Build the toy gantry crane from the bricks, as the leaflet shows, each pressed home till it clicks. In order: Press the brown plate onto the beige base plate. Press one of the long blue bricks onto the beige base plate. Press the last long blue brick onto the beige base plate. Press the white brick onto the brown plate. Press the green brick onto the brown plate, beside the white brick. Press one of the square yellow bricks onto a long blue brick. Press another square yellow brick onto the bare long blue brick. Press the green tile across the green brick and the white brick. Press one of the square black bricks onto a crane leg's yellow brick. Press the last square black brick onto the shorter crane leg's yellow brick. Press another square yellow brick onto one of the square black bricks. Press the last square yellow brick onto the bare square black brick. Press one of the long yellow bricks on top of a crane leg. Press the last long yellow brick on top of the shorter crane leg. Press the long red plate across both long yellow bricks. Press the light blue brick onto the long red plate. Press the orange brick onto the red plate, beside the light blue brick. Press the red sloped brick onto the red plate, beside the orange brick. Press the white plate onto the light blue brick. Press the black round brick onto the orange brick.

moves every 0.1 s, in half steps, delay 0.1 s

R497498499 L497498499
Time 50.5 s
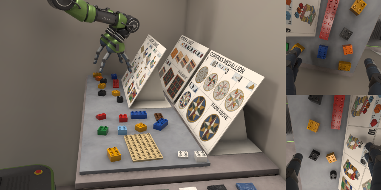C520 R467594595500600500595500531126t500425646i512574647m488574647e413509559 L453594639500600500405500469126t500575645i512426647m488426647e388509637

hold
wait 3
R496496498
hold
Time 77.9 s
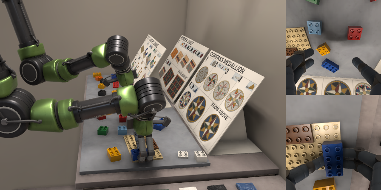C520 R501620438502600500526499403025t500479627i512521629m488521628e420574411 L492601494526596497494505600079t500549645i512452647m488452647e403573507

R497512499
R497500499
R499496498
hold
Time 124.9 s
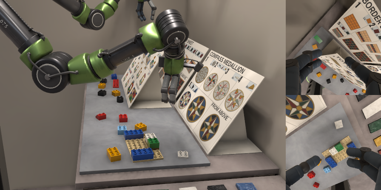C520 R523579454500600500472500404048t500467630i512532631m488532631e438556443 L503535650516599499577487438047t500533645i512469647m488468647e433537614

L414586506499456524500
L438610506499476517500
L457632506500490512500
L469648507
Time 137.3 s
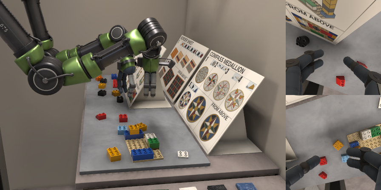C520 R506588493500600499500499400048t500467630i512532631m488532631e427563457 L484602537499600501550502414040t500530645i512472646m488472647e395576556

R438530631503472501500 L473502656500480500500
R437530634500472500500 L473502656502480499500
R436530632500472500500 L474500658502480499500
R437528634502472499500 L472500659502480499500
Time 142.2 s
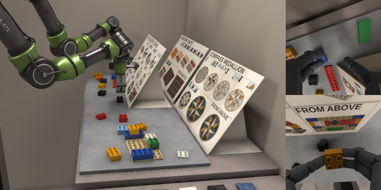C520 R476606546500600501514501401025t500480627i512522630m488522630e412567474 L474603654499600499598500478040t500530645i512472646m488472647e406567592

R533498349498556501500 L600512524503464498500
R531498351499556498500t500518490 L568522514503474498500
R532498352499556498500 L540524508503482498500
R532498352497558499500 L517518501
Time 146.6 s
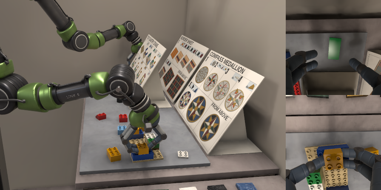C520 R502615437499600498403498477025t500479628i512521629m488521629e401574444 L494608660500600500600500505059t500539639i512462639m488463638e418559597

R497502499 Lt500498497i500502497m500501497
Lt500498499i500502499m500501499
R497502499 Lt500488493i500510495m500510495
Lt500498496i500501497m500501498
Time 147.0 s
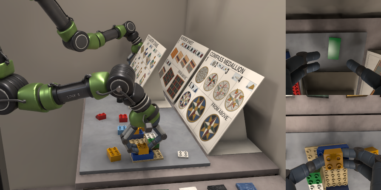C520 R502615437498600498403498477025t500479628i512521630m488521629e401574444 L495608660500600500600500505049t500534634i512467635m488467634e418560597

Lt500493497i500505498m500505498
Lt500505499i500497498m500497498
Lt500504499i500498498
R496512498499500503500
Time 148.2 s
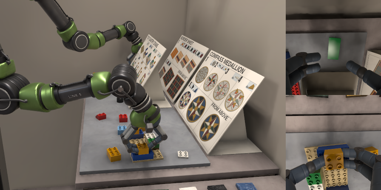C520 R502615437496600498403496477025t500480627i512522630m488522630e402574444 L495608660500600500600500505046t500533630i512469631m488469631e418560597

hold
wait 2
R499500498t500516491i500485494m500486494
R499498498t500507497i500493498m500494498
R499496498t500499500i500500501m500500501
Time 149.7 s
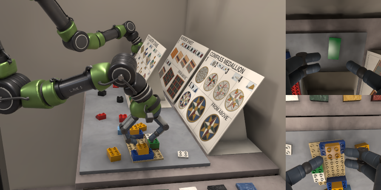C520 R502607437496600498403496477038t500472628i512527630m488528630e404574444 L495608660500600500600500505046t500533630i512469631m488469631e418560597

Rt500504501i500495500m500495500
R499500498501500497500t500505500i500495500m500495500
Rt500505500i500495500m500495500
R499500498501498497500t500505500i500495500m500495500
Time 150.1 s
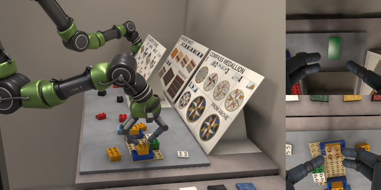C520 R502607437496600499403496477030t500476629i512523631m488523631e404574444 L495608660500600500600500505046t500533630i512469631m488469631e418560597

R499498498501498497500t500505500i500495500m500495500
Rt500505500i500495500m500495500
R497500499501500497500t500505500i500495500m500495500
Rt500505500i500495500m500495500
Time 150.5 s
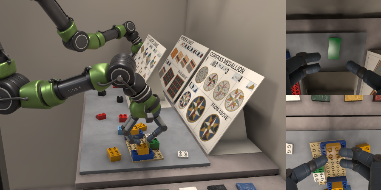C520 R502607437498600499403498476019t500482629i512517631m488518631e403574444 L495608660500600500600500505046t500533630i512469631m488469631e418560597

R499500498501500497500t500505500i500495500m500495500
R500500500t500505500i500495500m500495500
R499500498502498499500t500503499i500498499m500498499
R499502498502498499500t500508495i500494497m500494497
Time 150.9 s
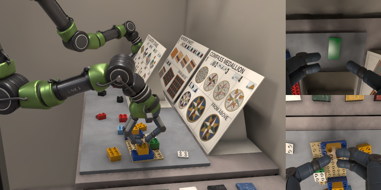C520 R502608437499600499403499476007t500487629i512512631m488512631e403574444 L495608660500600500600500505046t500533630i512469631m488469631e418560597

R499506498t500502499i500498499m500498499
R497512499501500497500t500506497i500495498m500495498
R497522499t500497503i500502502m500502502
R497530499i500501502m500501502
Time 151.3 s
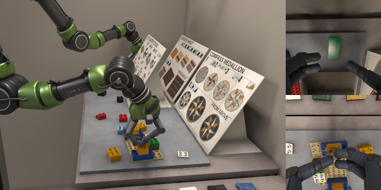C520 R502610437500600500403500475000t500493627i512508629m488508629e401574444 L495608660500600500600500505046t500533630i512469631m488469631e418560597

R499526498
R499524498t500496503
R499526498t500495504i500502502m500502502
R499522498
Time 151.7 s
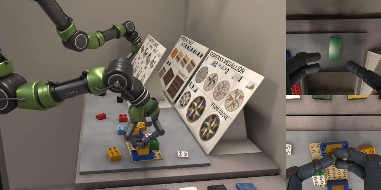C520 R502610437501600499403501475000t500492627i512509629m488509629e401574444 L494607660500600500600500505046t500533630i512469631m488469631e418559597

R497510499t500494505m500502503
R496496498t500493505i500502503m500502503
R496494498t500492506i500503503
Ri500503503m500503503
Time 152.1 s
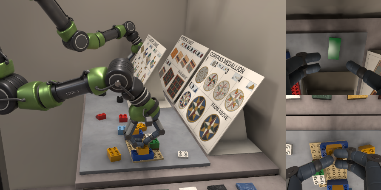C520 R502610437500600500403500475002t500491628i512510630m488509630e402574444 L495608660500600500600500505046t500533630i512469631m488469631e418559597

Rt500494505i500501501m500501501
R497500499t500497502i500499499m500500499
Rt500502498
R499498498t500500497i500503499m500503499 L499496498
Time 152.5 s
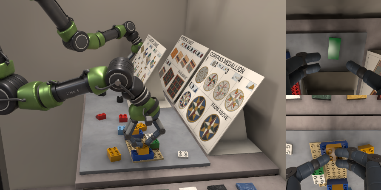C520 R502610437500600500403500475009t500485633i512511631m488510631e401574444 L495608660500600500600500505046t500533630i512469631m488469631e418560597

R499484498t500492497i500512499m500512499 L499486498
R495470496t500482499i500520500m500520500 L499480498
R483454485500494500500t500483499i500518500m500518500 L497492499
R466448469500488500500 L496512498
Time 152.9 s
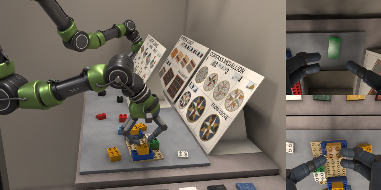C520 R502607437500600500403500475031t500475630i512523631m488523631e402574444 L495606660500600500600500505046t500533630i512469631m488469631e418559598

R437462445501480502500 L496528498
R414482424501474502500t500498500 L498530497
R400500412501472502500m500501500 L498520497
R399508410500472500500
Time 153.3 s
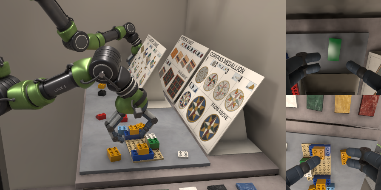C520 R491601428500600500407500463047t500467629i512531631m488531631e397575443 L495610660500600500600500505046t500533630i512469631m488469631e417560597

R407510419500474500500
R421508431500478500500
R439506448500484500500
R458504463501488502500
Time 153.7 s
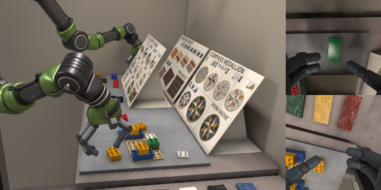C520 R474602413501600500414501449047t500467629i512531631m488532631e387577443 L495611660500600500600500505046t500533630i512469631m488469631e417560597

R476502480
R489500490
R495500496498500501500
hold
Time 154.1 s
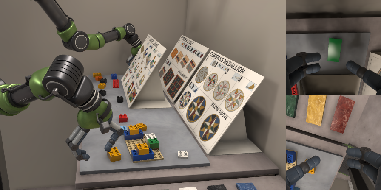C520 R471603411500600500416500446047t500467629i512531631m488532631e386577443 L495611660500600500600500505046t500533630i512469631m488469631e417560597

hold
L500528500t500496500i500504500m500505500
L502554499t500495500i500505500
L502562499t500495500i500505500m500505500
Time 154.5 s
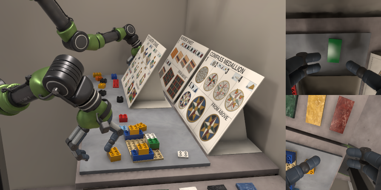C520 R471603411500600500415500447047t500467629i512531631m488532631e386577443 L495613660500600500600500505043t500531630i512470631m488471631e417560597

L501548497t500495500i500505500m500505500
L499526498t500495500i500505500m500505500
R499498498 Lt500495500i500505500m500505500
Lt500495500i500505500m500505500
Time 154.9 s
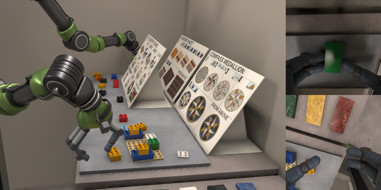C520 R471603411500600500415500447047t500467629i512531631m488532631e386577443 L495622660500600500600500505031t500525630i512476631m488476631e418559597

Lt500495500i500505500m500505500
Lt500499500i500501500m500502500
Lt500498499i500501499m500501499
Lt500497497i500502498m500502498
hold
Lt500496498i500503499m500503499
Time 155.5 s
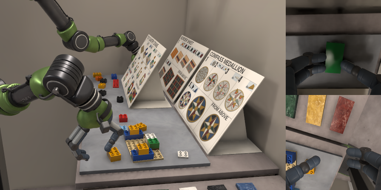C520 R471603411500600500415500447047t500467629i512531631m488532631e386577443 L495622660500600500600500505024t500521628i512479630m488480630e418559597

R492500498500494500500
R483500496500484500500 L499498498
R472500494500474500500 L499496498
R467500492502468499500
R462500493502464499500 L497496499m500503499
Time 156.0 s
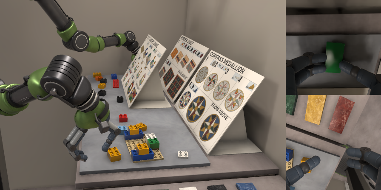C520 R469603410500600500420500440047t500467629i512531631m488532631e386577443 L495621660500600500600500505021t500519628i512480630m488480630e418559597

R461498491500462500500 L497494499
R461498491500464500500 L497492499
R464498492500466500500
R472500494501474502500 L496484498
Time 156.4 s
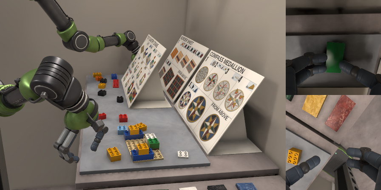C520 R463603409501600500435500424047t500467629i512531631m488532631e385577443 L495621660500600500600500505021t500519628i512481630m488481630e418560597

R483500496501484502500 L492470498
L472456494m500502500
L440452488
L409456479
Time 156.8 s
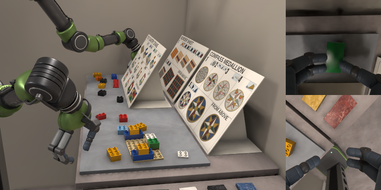C520 R459603409500600500445500417047t500467629i512531631m488532631e385577443 L494617660500600500600500505021t500519628i512481630m488481630e416561597

L390462475500502500500
L389470470498512501500
L404476468498526501500
L422482466499538503500
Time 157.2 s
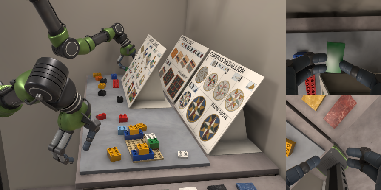C520 R459603409500600500445500417047t500467629i512531631m488532631e385577443 L477610656500600500600500503021t500519628i512481630m488481631e405568589

L437486459499544503500
L444488452498546501500t500497499i500501500m500502499
L451488444498546501500
L455488439498546501500
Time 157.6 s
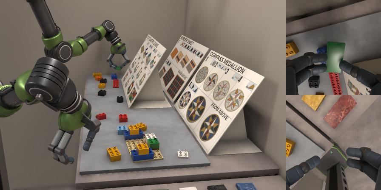C520 R459603409500600500445500417047t500467629i512531631m488532631e385577443 L465607650500600500598500479021t500519628i512481630m488481631e399571585

L461490435498546501500i500502500
L466492431498546501500
L472492428498546501500
L476492428500544500500
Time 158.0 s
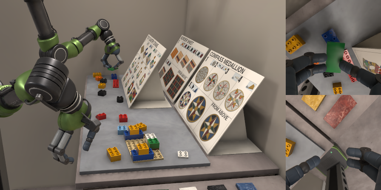C520 R459603409500600500445500417047t500467629i512531631m488532631e385577443 L457605639500600500588501453021t500519628i512481631m488481631e395573579

L481492429501544497500
L494492430503544493500
L509490431507542489500
L522490430511540484500
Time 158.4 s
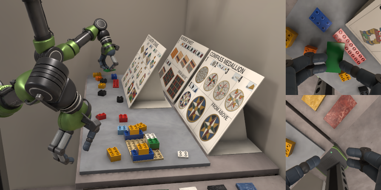C520 R459603409500600500445500417047t500467629i512531631m488532631e385577443 L454604625502600502570500428021t500519628i512481631m488481631e390576571

L529490425510540482500
L530490420510540482500
L530490415511540484500
L529490414509540485500
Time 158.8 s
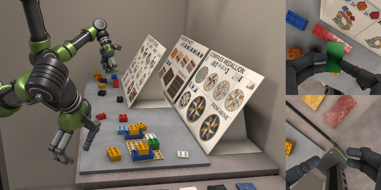C520 R459603409500600500445500417047t500467629i512531631m488532631e385577443 L459602613512599507553499415021t500519628i512481631m488481631e387576566

L528492409509542487500
L526492406509542487500
L526494401509544487500
L522494399507544489500
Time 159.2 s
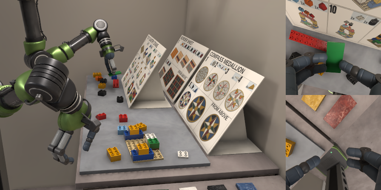C520 R459603409500600500445500417047t500467629i512531631m488532631e385577443 L464601598522597509530502405021t500519628i512481631m488481631e383577560

L521494397505544490500
L517496395504544491500
L516496393505544492500
L513498393505544492500
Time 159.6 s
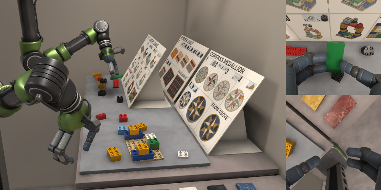C520 R459603408500600500445500417047t500467629i512531631m488532631e385577443 L468600579530595506504505400021t500519628i512481631m488481631e379577557

L509498390505544492500
L508498389503544493500
L505498388503544493500
L504500389503546493500
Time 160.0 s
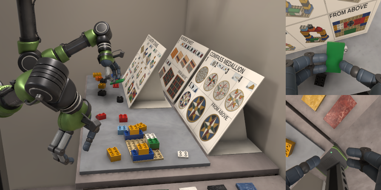C520 R459603408500600500445500417047t500467629i512531631m488532631e385577443 L470600560535594501478509403021t500519628i512481631m488481631e377577557

L503502387502546492500
L501502388503546493500
L501502388501544494500
L499502390503544493500
